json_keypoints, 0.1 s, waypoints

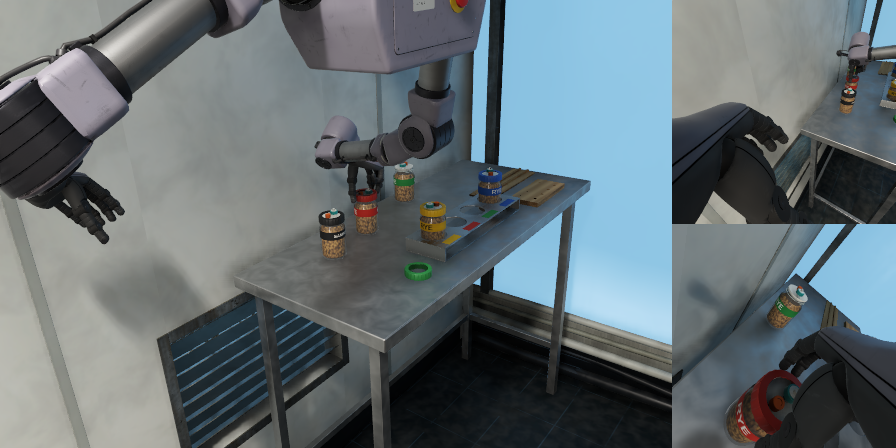R 428 -433 117, 0 1 -100, 1 -100 -1, 77, tips 14 1 124, 25 93 125, 5 94 125, -11 41 64, -27 38 58. L 352 331 323, -31 -39 -87, -77 64 -2, 87, tips 15 4 124, 25 -97 126, 5 -98 126, -15 -98 121, -38 -95 107. Base. Camera -559 744 687, 63 -67 -39, -75 -66 -7
{"right": {"points": [428.7, -434.0, 236.5, 427.7, -384.5, 116.8, 429.0, -481.9, 116.2], "thumb": [14.5, 1.1, 123.9], "index": [24.7, 92.7, 125.1], "middle": [5.0, 94.2, 124.9], "ring": [-11.4, 40.7, 64.1], "little": [-27.2, 38.3, 58.0]}, "left": {"points": [388.7, 378.1, 426.7, 310.8, 364.9, 321.7, 393.3, 297.0, 323.5], "thumb": [14.7, 4.2, 124.4], "index": [25.1, -97.4, 125.9], "middle": [5.0, -98.0, 125.7], "ring": [-15.4, -97.9, 121.4], "little": [-38.3, -95.5, 106.6]}, "base": [0.0, 0.0, 0.000]}

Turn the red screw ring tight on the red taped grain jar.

{"right": {"points": [427.6, -432.9, 236.6, 396.2, -393.8, 116.8, 459.4, -470.6, 116.4], "thumb": [14.5, 0.6, 123.8], "index": [24.6, 92.8, 125.0], "middle": [5.0, 93.5, 124.9], "ring": [-11.6, 40.8, 64.5], "little": [-27.4, 37.8, 59.8]}, "left": {"points": [388.1, 378.7, 425.7, 310.1, 365.1, 320.6, 393.4, 296.4, 323.1], "thumb": [14.6, 4.1, 124.4], "index": [25.4, -97.4, 125.9], "middle": [5.0, -98.1, 125.7], "ring": [-15.6, -97.8, 121.5], "little": [-38.2, -95.7, 106.6]}, "base": [0.0, 0.2, 0.000]}
